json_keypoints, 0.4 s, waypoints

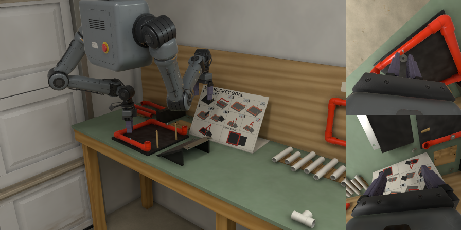R 463 -18 280, 0 0 -100, 0 100 0, 94. L 148 226 102, 0 0 -100, 68 73 0, 21. Base. Camera -768 -1378 873, 56 75 -36, 79 -61 -4
{"right": {"points": [463.0, -17.9, 400.1, 463.0, -74.9, 280.1, 463.0, 39.1, 280.1]}, "left": {"points": [147.8, 226.0, 221.8, 162.2, 240.9, 101.7, 134.1, 210.4, 101.8]}, "base": [0.0, 0.0, 0.000]}

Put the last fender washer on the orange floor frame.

{"right": {"points": [462.9, -17.8, 400.1, 463.0, -74.9, 280.1, 462.9, 39.1, 280.1]}, "left": {"points": [147.9, 226.1, 201.8, 161.3, 239.9, 81.7, 134.9, 211.5, 81.8]}, "base": [0.1, 0.0, 0.000]}
